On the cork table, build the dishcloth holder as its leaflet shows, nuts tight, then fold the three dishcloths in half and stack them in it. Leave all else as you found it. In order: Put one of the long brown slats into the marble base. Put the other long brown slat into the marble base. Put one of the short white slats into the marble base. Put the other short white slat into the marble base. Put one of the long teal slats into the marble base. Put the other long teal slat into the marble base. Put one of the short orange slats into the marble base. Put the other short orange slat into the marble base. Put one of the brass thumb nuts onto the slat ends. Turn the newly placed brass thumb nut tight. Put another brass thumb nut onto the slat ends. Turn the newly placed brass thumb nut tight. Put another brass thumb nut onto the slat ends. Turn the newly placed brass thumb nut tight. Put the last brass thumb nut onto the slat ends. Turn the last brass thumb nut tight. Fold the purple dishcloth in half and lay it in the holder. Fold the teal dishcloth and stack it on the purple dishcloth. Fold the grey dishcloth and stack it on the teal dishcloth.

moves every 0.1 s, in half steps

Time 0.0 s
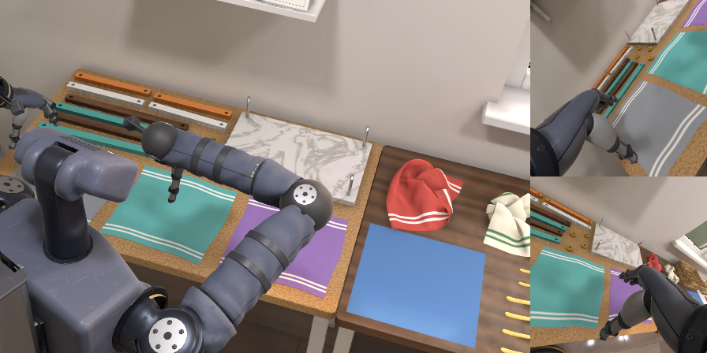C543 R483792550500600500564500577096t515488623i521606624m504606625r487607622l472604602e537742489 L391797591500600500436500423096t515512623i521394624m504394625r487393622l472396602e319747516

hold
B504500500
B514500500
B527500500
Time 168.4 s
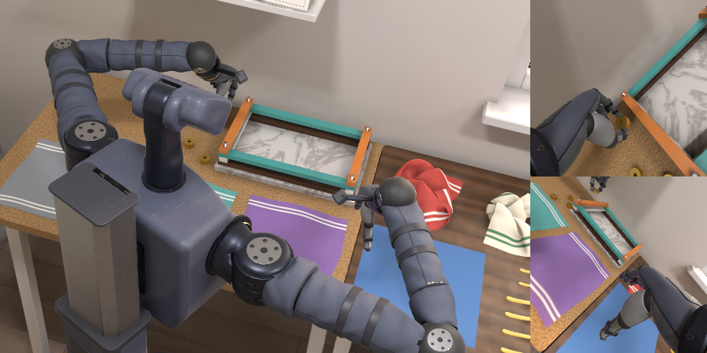C543 R577801535500600500497500600096t515488623i521606624m504606625r487607622l472604602e591767433 L501810646500600500452500413011t515472624i515436625m506455562r490457556l478458551e406769624

L545480549
L544480550502496501500
L541484545
L537494540501496498500
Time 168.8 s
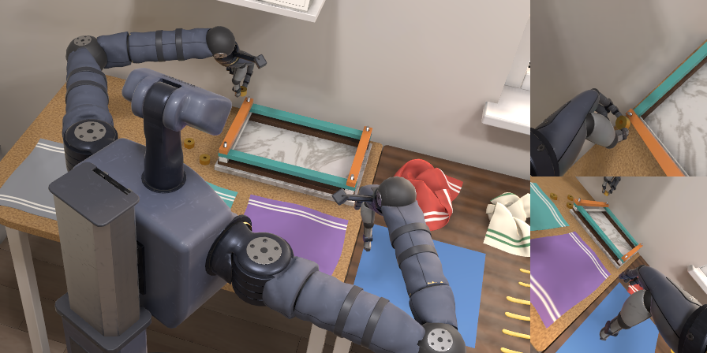C543 R577801535500600500497500600096t515488623i521606624m504606625r487607622l472604602e591767433 L510806657499600500454500411011t515472624i515436625m506455562r490457556l478458551e418768627

L529502534
L521506525
L512504514
hold
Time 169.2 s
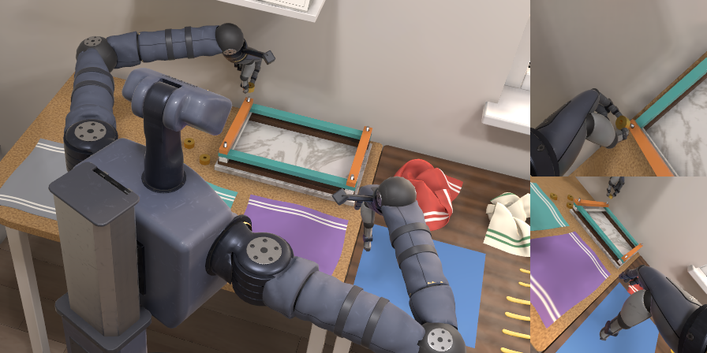C543 R577801535500600500497500600096t515488623i521606624m504606625r487607622l472604602e591767433 L515807662500600500455500411011t515472624i515436625m506455562r490457556l478458551e423769628

hold
L500500500
hold
L500502500
L500504500
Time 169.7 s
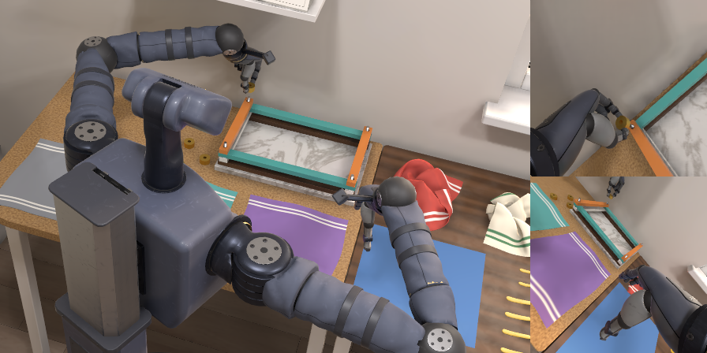C543 R577801535500600500497500600096t515488623i521606624m504606625r487607622l472604602e591767433 L515807662500600500455500411011t515472624i515436625m506455562r490457556l478458551e423769628

L500508500
L500510500
L500510500
L500508500
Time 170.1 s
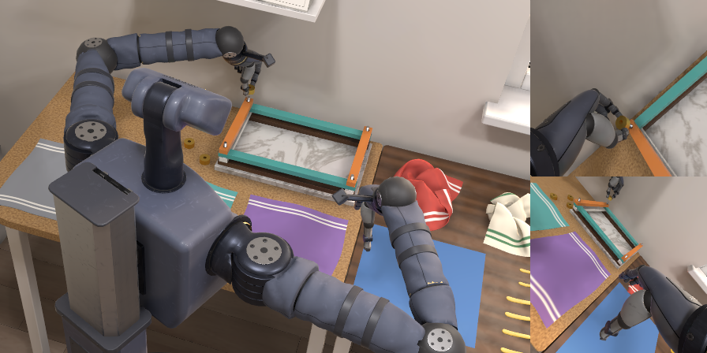C543 R577801535500600500497500600096t515488623i521606624m504606625r487607622l472604602e591767433 L515810662500600500455500411011t515472624i515436625m506455562r490457556l478458551e423770628

L500508500
L500508500
L500508500
L500508500e500498500
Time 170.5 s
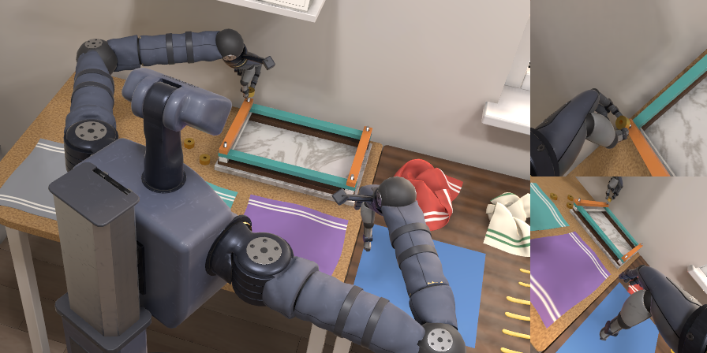C543 R577801535500600500497500600096t515488623i521606624m504606625r487607622l472604602e591767433 L515811662500600500455500411011t515472624i515436625m506455562r490457556l478458551e423770628

L500508500e500498500
L500506500e500500500
L500506500
L500504500
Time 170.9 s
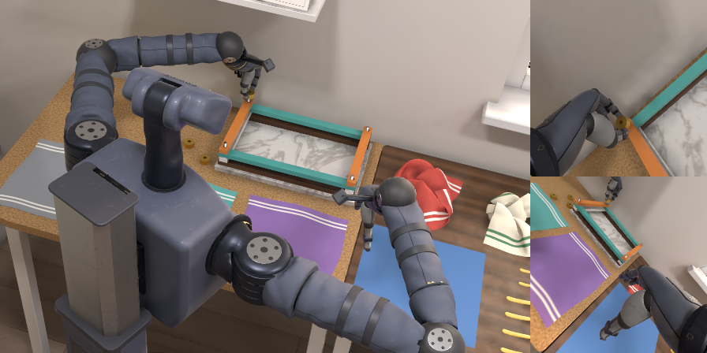C543 R577801535500600500497500600096t515488623i521606624m504606625r487607622l472604602e591766433 L515813662500600500455500411011t515472624i515436625m506455562r490457556l478458551e423770628

L500504500
L498504499
hold
L500502500
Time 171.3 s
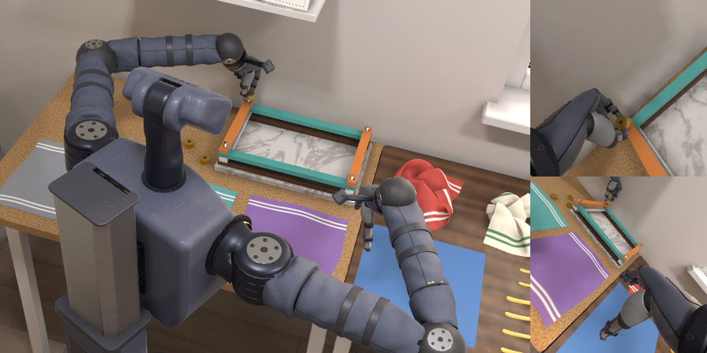C543 R577801535500600500497500600096t515488623i521606624m504606625r487607622l472604602e591766433 L515814662500600500455500411011t515472624i515436625m506455562r490457556l478458551e423771628

hold
hold
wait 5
L500500497
L500502497
